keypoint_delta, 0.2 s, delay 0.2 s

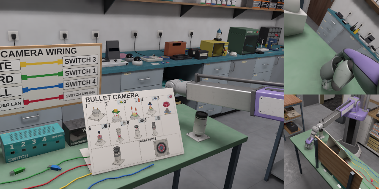R 93 582 1238, 0 100 0, -69 0 73, 54, tips 16 9 123, 21 79 123, 4 79 123, -13 74 120, -28 76 108. Base. Camera 604, 3 35 94, 100 -8 0

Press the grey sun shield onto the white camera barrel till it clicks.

R535445491476501502521500499t500520496i500491499m500485497r500498500l500498500 B500500500
